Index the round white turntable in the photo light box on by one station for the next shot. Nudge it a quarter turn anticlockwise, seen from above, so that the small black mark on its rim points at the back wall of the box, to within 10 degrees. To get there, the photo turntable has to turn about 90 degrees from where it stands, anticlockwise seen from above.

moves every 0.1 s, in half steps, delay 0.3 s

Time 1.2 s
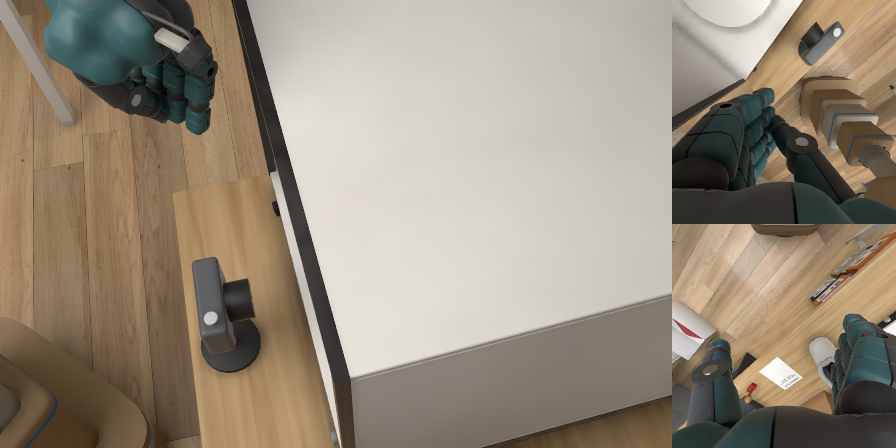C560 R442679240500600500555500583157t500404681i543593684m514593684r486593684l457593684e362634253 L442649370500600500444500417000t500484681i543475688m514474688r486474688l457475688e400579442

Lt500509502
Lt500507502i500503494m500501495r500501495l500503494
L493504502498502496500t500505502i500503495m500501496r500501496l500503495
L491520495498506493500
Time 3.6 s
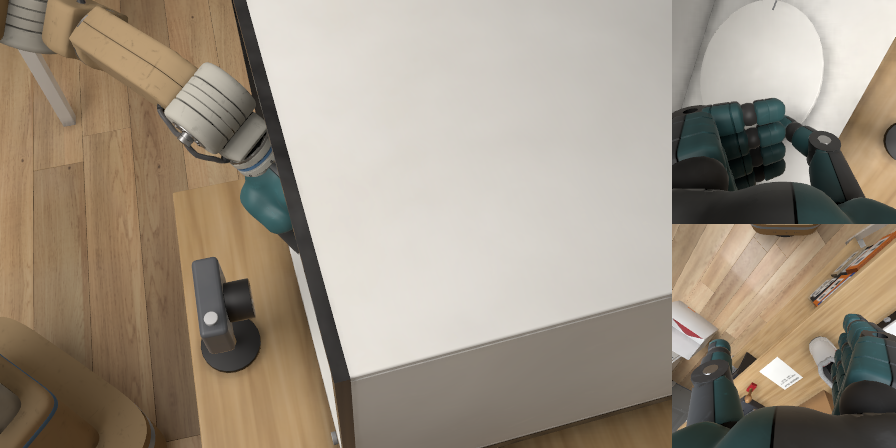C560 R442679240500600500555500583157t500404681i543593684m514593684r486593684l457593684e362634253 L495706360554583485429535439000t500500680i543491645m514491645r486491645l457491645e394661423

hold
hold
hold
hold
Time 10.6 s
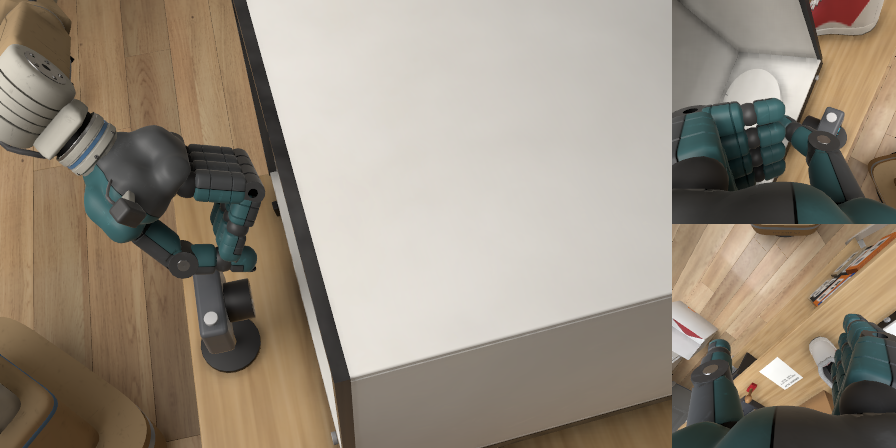C560 R442679240500600500555500583157t500404681i543593684m514593684r486593684l457593684e362634253 L463675340567569472430544443000t500500681i543491645m514491645r486491645l457491645e386664426

hold
hold
hold
hold
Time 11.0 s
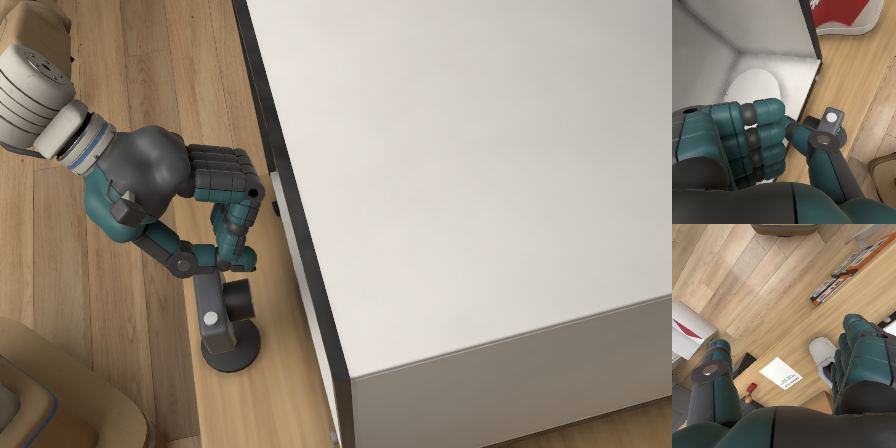C560 R442679240500600500555500583157t500404681i543593684m514593684r486593684l457593684e362634253 L463675340567569472430544443000t500500681i543491645m514491645r486491645l457491645e386664426

hold
hold
hold
hold
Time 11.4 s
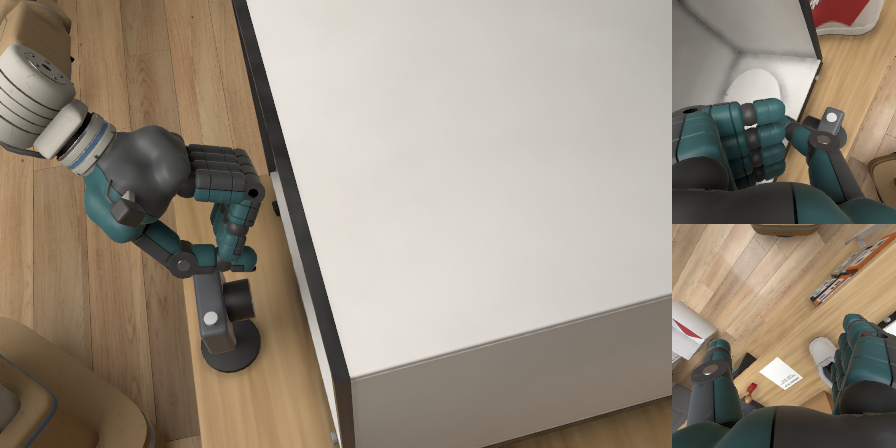C560 R442679240500600500555500583157t500404681i543593684m514593684r486593684l457593684e362634253 L463675340567569472430544443000t500500681i543491645m514491645r486491645l457491645e386664426

done
